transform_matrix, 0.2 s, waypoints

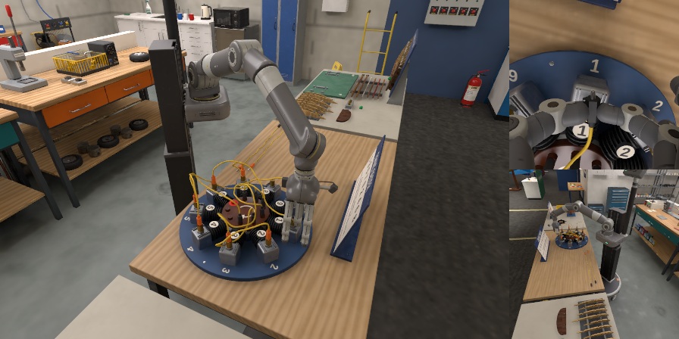R 328 -669 958, 0 0 -100, -42 -91 0, 7, tips 0 -18 158, 30 96 176, 0 13 160, -30 95 176. Base. Camera 65 -1372 1644, 13 82 -56, 99 -16 0
matrix: 0.910 -0.415 -0.001 0.328 -0.415 -0.910 0.001 -0.669 -0.001 -0.001 -1.000 0.958; gripper: 0.007; thumb: 0.000 -0.018 0.158; index: 0.030 0.096 0.176; middle: 0.000 0.013 0.160; ring: -0.030 0.095 0.176
base: 0.000 0.000 0.000

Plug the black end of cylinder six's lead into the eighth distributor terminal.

matrix: 0.913 -0.409 0.001 0.325 -0.409 -0.913 -0.002 -0.668 0.001 0.002 -1.000 0.950; gripper: 0.000; thumb: 0.000 -0.012 0.155; index: 0.030 0.096 0.175; middle: 0.000 0.003 0.155
